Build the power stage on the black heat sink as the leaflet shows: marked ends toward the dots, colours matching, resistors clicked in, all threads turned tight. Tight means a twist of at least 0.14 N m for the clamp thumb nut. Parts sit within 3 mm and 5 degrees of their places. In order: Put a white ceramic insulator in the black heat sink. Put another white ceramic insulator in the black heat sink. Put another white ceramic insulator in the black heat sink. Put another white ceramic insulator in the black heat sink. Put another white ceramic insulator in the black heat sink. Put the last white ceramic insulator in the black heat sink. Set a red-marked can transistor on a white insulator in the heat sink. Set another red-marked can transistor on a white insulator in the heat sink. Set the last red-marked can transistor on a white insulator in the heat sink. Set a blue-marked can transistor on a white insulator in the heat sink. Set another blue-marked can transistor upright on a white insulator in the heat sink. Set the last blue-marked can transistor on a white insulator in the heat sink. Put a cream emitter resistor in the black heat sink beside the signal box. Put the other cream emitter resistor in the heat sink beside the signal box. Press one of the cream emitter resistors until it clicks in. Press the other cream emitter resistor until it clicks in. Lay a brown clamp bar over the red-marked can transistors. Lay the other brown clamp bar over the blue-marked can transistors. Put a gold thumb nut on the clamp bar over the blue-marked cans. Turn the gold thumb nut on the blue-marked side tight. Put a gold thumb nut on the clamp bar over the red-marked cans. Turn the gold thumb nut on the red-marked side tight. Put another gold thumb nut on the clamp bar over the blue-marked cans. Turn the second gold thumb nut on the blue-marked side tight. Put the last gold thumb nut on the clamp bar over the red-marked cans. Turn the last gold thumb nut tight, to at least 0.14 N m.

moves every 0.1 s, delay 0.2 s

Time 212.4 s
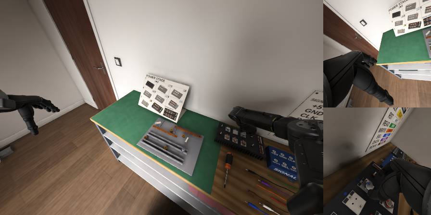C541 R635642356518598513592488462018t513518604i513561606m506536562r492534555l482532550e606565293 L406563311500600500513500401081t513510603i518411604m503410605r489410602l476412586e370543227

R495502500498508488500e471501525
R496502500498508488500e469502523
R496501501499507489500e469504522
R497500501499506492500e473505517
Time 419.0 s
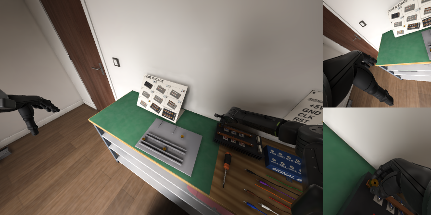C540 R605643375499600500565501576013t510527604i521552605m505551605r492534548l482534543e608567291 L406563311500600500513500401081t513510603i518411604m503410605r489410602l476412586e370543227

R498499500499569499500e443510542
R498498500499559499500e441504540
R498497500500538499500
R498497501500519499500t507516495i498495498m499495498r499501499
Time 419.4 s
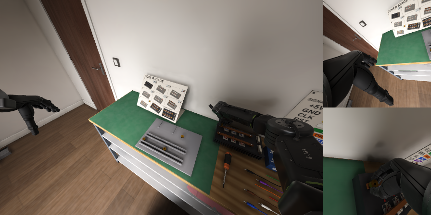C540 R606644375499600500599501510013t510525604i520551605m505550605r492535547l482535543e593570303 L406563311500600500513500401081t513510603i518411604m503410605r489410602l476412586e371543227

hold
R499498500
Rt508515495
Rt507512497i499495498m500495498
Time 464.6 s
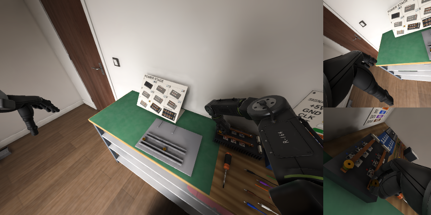C541 R596643359500600499586500449013t512526604i520551605m505552606r491535547l482535543e584557309 L406563311500600500513500401081t513510603i518411604m503410605r489410602l476412586e370544227

R499498499500488500500t500499500i500500499m500500499e501491500
R500498499500476500500t500498500i500501500m500501500
R500499498500459500500t500498500i499502500m500501500e525487487
R500500498500445500500t500497500i500502500m500501500e543495475
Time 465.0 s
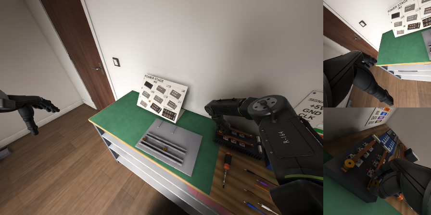C541 R596643359500600499590500456016t512525604i520552605m505554606r491535547l482535543e585554309 L406563311500600500513500401081t513510603i518411604m503410605r489410602l476412586e370544227

R499500498500435501500t500496500i500504500m500503500e555504464
R499499499500431501500e557513454 Le500499501
R500499499501430501500t500499500m500503500r500500501l500500501e555519448
R501498499502430500500i500501500m500502499r500500503l500499503
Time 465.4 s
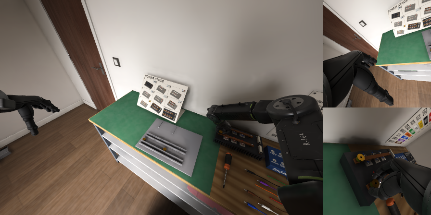C541 R597643358500600498598500517022t512522604i520556605m505556606r491535547l482535543e602554298 L406563311500600500513499401081t513510603i518411604m503410605r489410602l476412586e371544227

R502498499502429500500i500501500m500501499r500499503l500499502e539510451
R501498498501430500500m500500499r500499505l501498504
R501499497501436500500t500499500l500500503
R501499497501443500500r500500503
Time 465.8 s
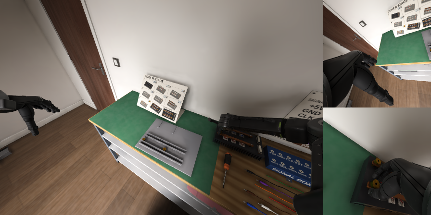C541 R596644359501600498554501584024t512521604i520557605m505559605r492535550l481534545e615558283 L406564311500600500513500401081t513510603i518411604m503410605r489410602l476412586e370544227

R501499498501451501500l500500501
R502498500502468501500r500500502l500500501
hold
R501498501502495500500l501500501
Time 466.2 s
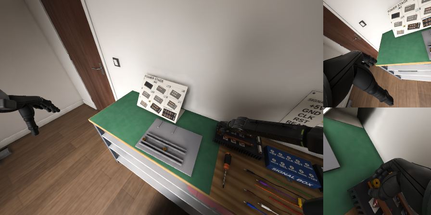C540 R596644358501600498492502600025t512521604i520558605m505558605r492534553l481534548e618556278 L406563311500600500513500401081t513510603i518411604m503410605r489410602l476412586e370544227

Rr500500501
R500499499
Ri500499500l500499501
Rt500504500i500495500m500495500
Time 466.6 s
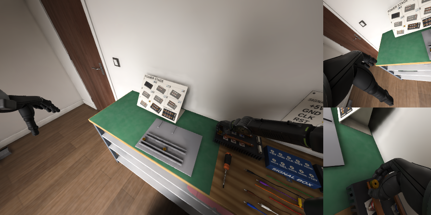C541 R596643359501600501484499599025t512521604i520558605m505558605r492534555l482533549e618556278 L406563311500600500513500401081t513510603i518411604m503410605r489410602l476412586e370544227

hold
Ri500495500
Rt500503500i500494500m500495500
Rt500498500m500495500
Rt500499500i499498499m500499500
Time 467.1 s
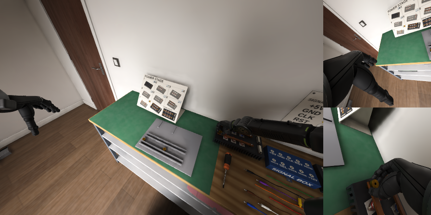C541 R596643359501600501484499599017t512524604i520553606m505554605r492534555l482533550e618556278 L406563311500600500513500401081t513510603i518411604m503410605r489410602l476412586e370544227

Rt501505499i499497499m500499499
Rt501511498i499495498m500496498r500500498l501500498
Rt502514496i499493497m500494497
Rr500500498
R499500498499510500500i498492497m500493497r500500498l501500498
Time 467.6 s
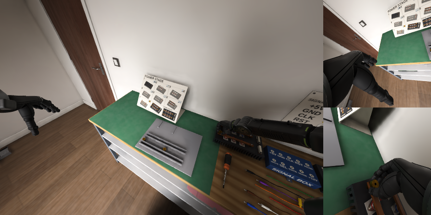C541 R596643359501600501484500599014t512525604i520551605m505552605r492534554l482533549e618556277 L406563311500600500513500401081t513510603i518411604m503410605r489410602l476412586e370544227

R500499499499526500500r500500498
R500499499500542500500i498492498r500500498l501500498
R500498500501554500500t502511497r500500498l500500498
R500498500502561499500
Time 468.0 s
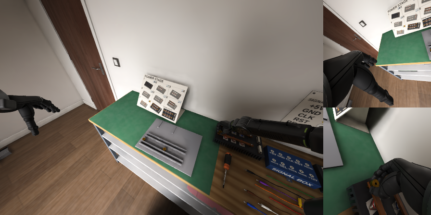C541 R596644358501600499500501600013t512526604i520551605m505552605r492534552l483533547e618557277 L406563311500600500513500401081t513510603i518411604m503410605r489410602l476412586e370544227

R500498500502564499500i498491497r500500498l500500498
R500499500501565499500e473507536
R500499499501565499500t502512497r500500498l500501499
R500499499500565499500e461501544
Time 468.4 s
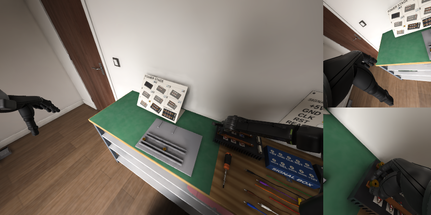C541 R596643359500600499564501577013t512525604i520550605m505551605r492534550l482533545e613561286 L406563311500600500513500401081t513510603i518411604m503410605r489410602l476412586e370544227

R499499499500565499500e455493545
R499499499499565499500e446486548
R500499498499565499500i499493498r500501499l500501499e441485545
R500498499500561499500e440489539
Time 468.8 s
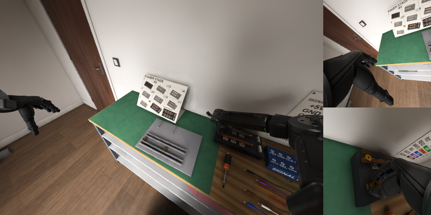C541 R597644359499600499599501512013t512525604i520550605m505551605r492534548l482534544e600559300 L406563311500600500513500401081t513510603i518411604m503410605r489410602l476412586e370544227

R499496501501543499500
Rt501513496m499495498r499501499l500501499
hold
hold
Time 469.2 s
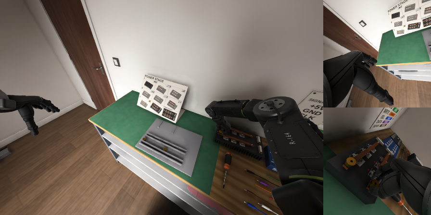C541 R597643358500600499588500452013t512526604i521550606m505552605r492535548l482534543e586556309 L406563311500600499513499401081t513510603i518411604m503410605r489410602l476412586e371544226

hold
Rt504511497r500501500
R499498499500499500500t502505499i499496499m500497499
R499498499500496500500t500499500i500500499m500499500r500499500
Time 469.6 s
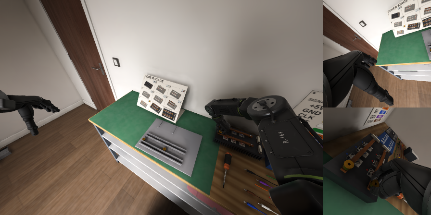C541 R597643359500600499586500449013t511526604i521550606m504552605r491536547l482535542e585557309 L406563311500600500513500401081t513510603i518411604m503410605r489410602l476412586e370544227

R500498499500488500500i500501500m500501500r500499500e501492500 Le500499501
R500499499500477500500t500498500i500501500m500501500
R500499498500460500500t500498500i500502500m500502499e524487488
R500500498500445500500t500496500i500503500m500503499e542495476
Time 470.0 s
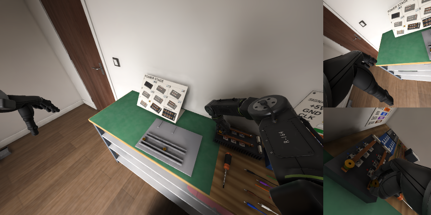C541 R596643359500600499590500456016t511525604i521552606m504554606r491535547l482535542e586554309 L406563311500600500513500401081t513510603i518411604m503410605r489410602l476412586e370544227

R500500498500435501500i500504500m500504500e554504463 Le500499500
R500500499500431501500t500498500i499506500m500502500r500500502l500500502e557513454 Le500499500
R499499499501429501500t501499500r500499503l500499503e555519448
R500498499502429500500i499502500m501500500r500499506l501498505
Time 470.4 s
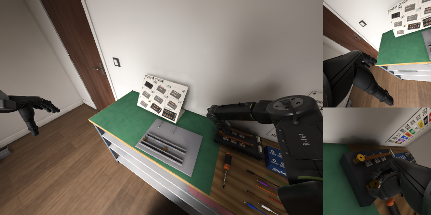C541 R597644358500600498599500517023t511521604i521555606m504557605r491535547l482535542e602554298 L406564311500600500513500401081t513510603i518411604m503410605r489410602l476412586e371544226

R501497499502429500500r500499505l500499503e539510451
R501498498501431500500l501498503
R502499498501437500500r500500502l501499502
R502499498501443500500r500500502l501499502
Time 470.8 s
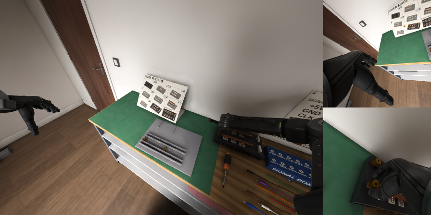C541 R596644359501600498554501584025t512521604i520558606m505558605r491534553l482534547e615558282 L406563311500600500513500401081t513510603i518411604m503410605r489410602l476412586e370544227

R501499498501451501500
R502498500502468501500l500500501
hold
hold
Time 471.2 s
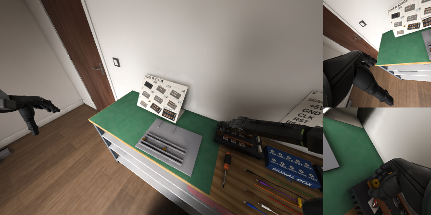C541 R596644358501600498492502600025t512521604i520558606m505558605r492534555l482532549e618556278 L406563311500600500513500401081t513510603i518411604m503410605r489410602l476412586e370544227

hold
hold
R500499499500500500500i500498499
Rt501504500i500493499m500495500
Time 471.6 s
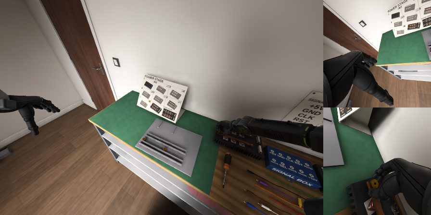C541 R597643359501600500484500599025t512521604i520558606m505558605r491534555l482532550e618556278 L406563311500600500513500401081t513510603i518411604m503410605r489410602l476412586e370544227

Ri500494500
Rm500495500
Rt500503500i500496500m500495500
Rt500499500i499500500m500495500
Ri500501500m500497500
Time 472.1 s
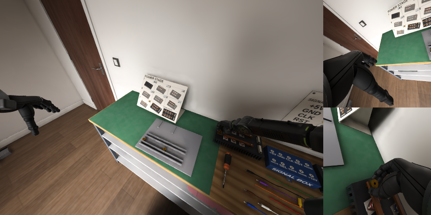C541 R597643359501600500484500599016t513524604i520552606m505552605r491534555l482532550e618556278 L406563311500600500513500401081t513510603i518411604m503410605r489410602l476412586e370544227

Rt501505499i499496499m500498499
Rt501510497i499493498m500496497r500500498l500501498
Rt501508499i499495499m500497498l501500498
Rt501508498i499495498m500496498r500500497l501500498
R499500498500510500500t501508498l501500498
R499500498500526500500r500500498
R499499499500542500500t501509498i499494499m499495498r500500498l500500498
